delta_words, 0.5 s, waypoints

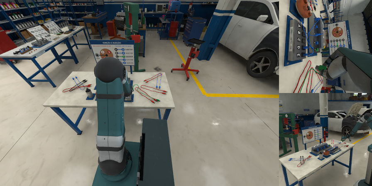R -70 626 678, 45 77 46, -54 -18 82, 5, tips 15 33 124, 15 61 125, 7 45 62. Base. Head -85 45. Camera 1628, 0 70 71, 100 0 0

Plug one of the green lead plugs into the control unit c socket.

R right 0 tipaway 0 close 5t501513496i502488496m500500500 B658485386 E499500
